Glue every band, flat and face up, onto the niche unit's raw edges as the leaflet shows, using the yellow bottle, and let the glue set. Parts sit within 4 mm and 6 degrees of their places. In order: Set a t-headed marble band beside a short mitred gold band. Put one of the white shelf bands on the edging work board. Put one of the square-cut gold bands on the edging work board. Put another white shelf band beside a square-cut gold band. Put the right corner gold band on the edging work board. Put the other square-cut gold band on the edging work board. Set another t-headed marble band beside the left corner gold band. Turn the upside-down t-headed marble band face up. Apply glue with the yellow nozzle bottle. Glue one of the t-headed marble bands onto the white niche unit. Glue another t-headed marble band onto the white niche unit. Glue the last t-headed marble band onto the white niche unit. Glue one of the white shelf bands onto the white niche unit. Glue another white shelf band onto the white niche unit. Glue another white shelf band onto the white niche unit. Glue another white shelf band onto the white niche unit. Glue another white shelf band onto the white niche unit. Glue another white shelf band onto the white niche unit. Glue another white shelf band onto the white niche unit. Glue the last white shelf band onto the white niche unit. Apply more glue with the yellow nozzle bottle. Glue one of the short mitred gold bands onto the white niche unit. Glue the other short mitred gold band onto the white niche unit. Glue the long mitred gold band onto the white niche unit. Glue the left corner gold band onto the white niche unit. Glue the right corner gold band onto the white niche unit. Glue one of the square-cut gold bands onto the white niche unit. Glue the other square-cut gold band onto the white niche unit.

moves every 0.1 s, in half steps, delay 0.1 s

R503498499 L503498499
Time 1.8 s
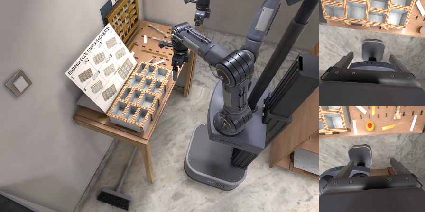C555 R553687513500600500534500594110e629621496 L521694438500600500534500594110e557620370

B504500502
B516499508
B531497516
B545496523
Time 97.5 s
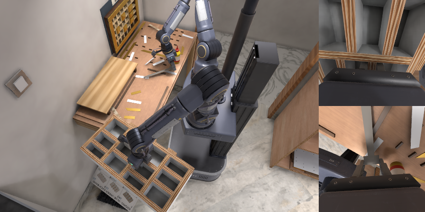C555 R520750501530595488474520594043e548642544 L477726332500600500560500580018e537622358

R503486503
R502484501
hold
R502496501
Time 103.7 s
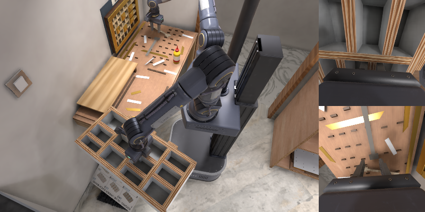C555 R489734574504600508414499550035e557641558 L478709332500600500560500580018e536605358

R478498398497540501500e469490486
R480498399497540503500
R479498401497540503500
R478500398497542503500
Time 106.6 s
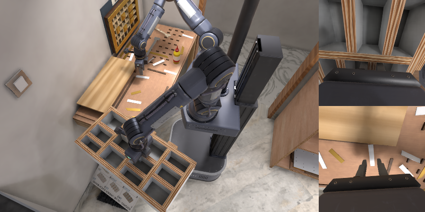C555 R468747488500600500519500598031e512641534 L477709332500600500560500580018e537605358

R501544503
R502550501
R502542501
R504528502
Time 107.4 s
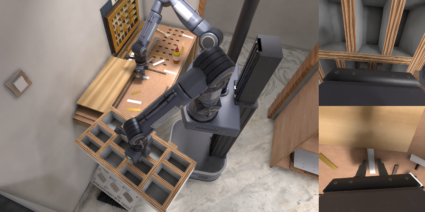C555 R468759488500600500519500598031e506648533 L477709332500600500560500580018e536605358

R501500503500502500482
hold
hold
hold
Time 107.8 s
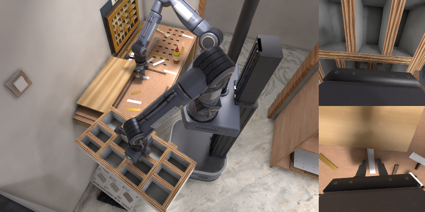C555 R468759488500600500520500598025e506648533 L477709332500600500560500580018e536605358

hold
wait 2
R504500502499500502495
hold
hold
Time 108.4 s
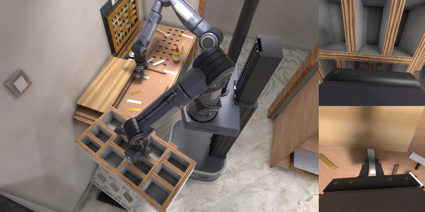C555 R468759488500600500520500598017e506648533 L477709332500600500560500580018e536605358

R504492502
R504482500
R512474497
R522472495
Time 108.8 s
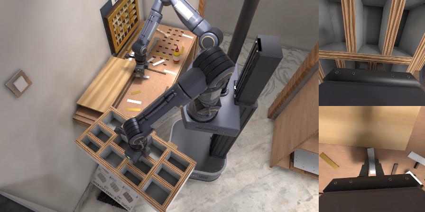C555 R468757488499600500520500598017e507647533 L477709332500600500560500580018e536605358

R520464496
R509456500501498498500e519480506
R497442503501492498500
R490432508500484500500
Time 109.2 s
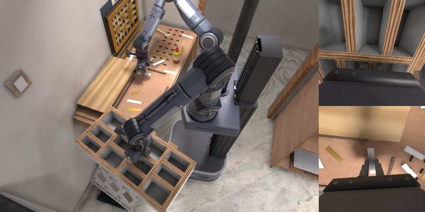C555 R471747487500600500517500599017e512640534 L477709332500600500560500580018e536605358

R478430514499476502500
R465440519500468500500
R451456526500464500500
R442474531500464500500
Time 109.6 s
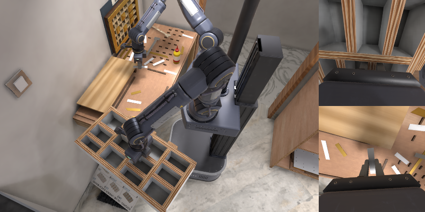C555 R463735491500600500496500600017e516637535 L477709332500600500560500580018e536605358

R436492535500464500500e478538510
R434504534500462500500e472548509
R442522531499462502500
R448534527499466502500
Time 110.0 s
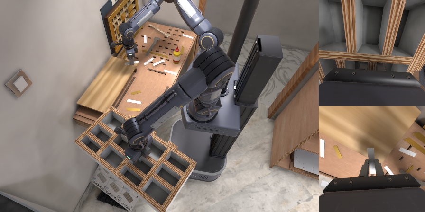C555 R450735498500600499469501595017e511646537 L477709332500600500560500580018e537605358

R468542518499478502500
R482542510
R496532505
R501518503502502501514
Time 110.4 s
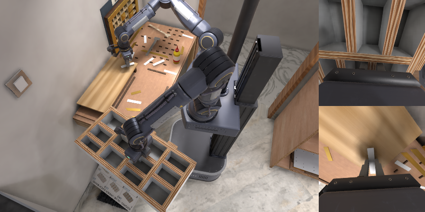C555 R445743500500600499460501592017e507652537 L477709332500600500560500580018e537605358

R504506502
hold
hold
hold
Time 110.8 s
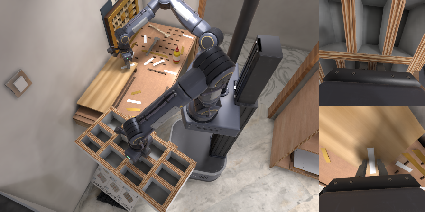C555 R445745500500600500461500592031e506653537 L477709332500600500560500580018e537605358

hold
R505474494
R508450482
R518442451500502500500e505468485
R530452424500504500500e496472474
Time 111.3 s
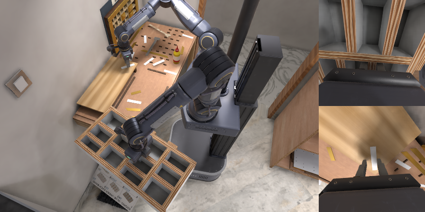C555 R446737495500600500461500592031e507648535 L477709332500600500560500580018e536605358

R536468402500506500500e486476463
R538488396
R540500391500504500500
R540510397500506500500
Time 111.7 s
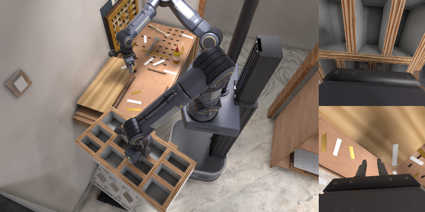C555 R452733476500600500464500593031e505645528 L477709332500600500560500580018e536605358

R535532408498506499500e464514449
R527554425498504499500e462530454
R519562454e466536467
R510554478e476532480
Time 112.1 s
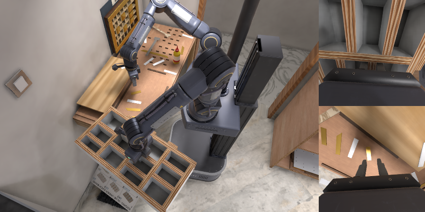C555 R458742458500600500468500595031e498646518 L477709332500600500560500580018e537605358

R506532496
hold
hold
hold
R501522503500502500500
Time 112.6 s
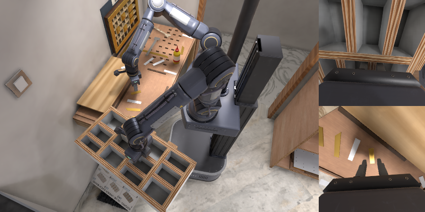C555 R459747456500600500468500595031e495650515 L477709332500600500560500580018e537605358

R502544501
R502550501
R502538501
R501528503
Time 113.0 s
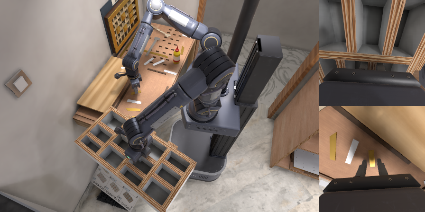C555 R459756456500600500468500595031e492655513 L477709332500600500560500580018e537605358

R502516501
R504506502
hold
hold
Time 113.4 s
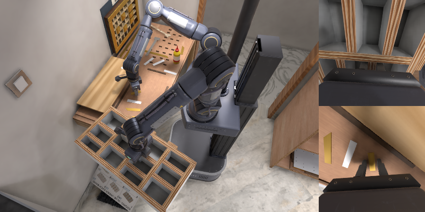C555 R459759456500600500468500595031e491656513 L477709332500600500560500580018e537605358

R503500503499500502482
hold
R503500503500500500500
hold
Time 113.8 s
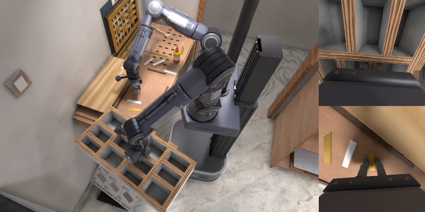C555 R459759456499600500468500595018e492656513 L477709332500600500560500580018e537605358

hold
hold
R502500501500500500495
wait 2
R504478502e504496506
R504454502
R500424504500498500500
